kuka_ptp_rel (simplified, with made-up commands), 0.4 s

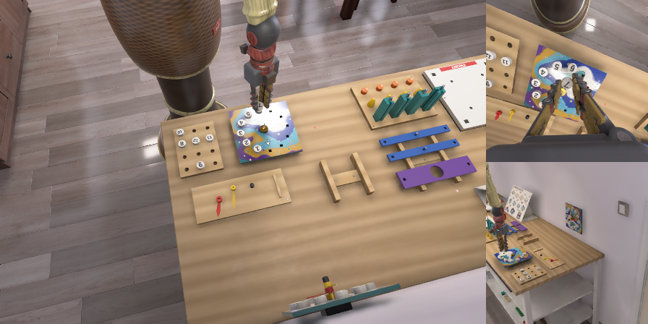R joints 29 25 45 95 -2 14 6, 442 -227 106, 0 -1 -100, 54 84 -1, 24. Torso joints 415. Base. Camera 617 -806 884, -18 41 -89, 94 34 -3

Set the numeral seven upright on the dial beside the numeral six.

PTP_REL {A1 -4.12, A2 4.83, A3 0.63, A4 -3.94, A5 -0.56, A6 -1.29, A7 4.18}
GRIP(15.7)
